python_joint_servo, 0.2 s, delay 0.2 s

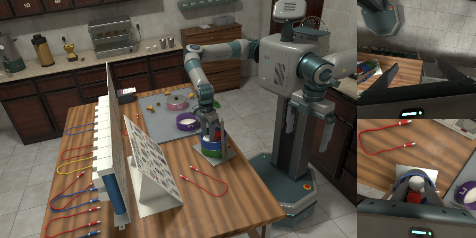R joints 101 5 -106 79 -76 78 71, 632 63 106, 0 0 -100, 1 -100 0, 53. L joints -19 123 22 100 121 -85 21, 506 502 305, 0 0 -100, 0 100 0, 128. Torso joints 687. Base. Camera 1219 963 915, -37 -76 -53, -86 49 -11
right.servo_j([1.758, 0.081, -1.844, 1.381, -1.332, 1.356, 1.235])
right.gripper.move(0.053)
left.servo_j([-0.325, 2.146, 0.385, 1.751, 2.105, -1.479, 0.362])
left.gripper.move(0.128)
torso.move(0.687)
base.move(0.000, 0.000, 0.000)

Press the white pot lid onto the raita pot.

right.servo_j([1.734, 0.075, -1.856, 1.368, -1.348, 1.340, 1.230])
right.gripper.move(0.043)
left.servo_j([-0.335, 2.150, 0.388, 1.742, 2.107, -1.477, 0.357])
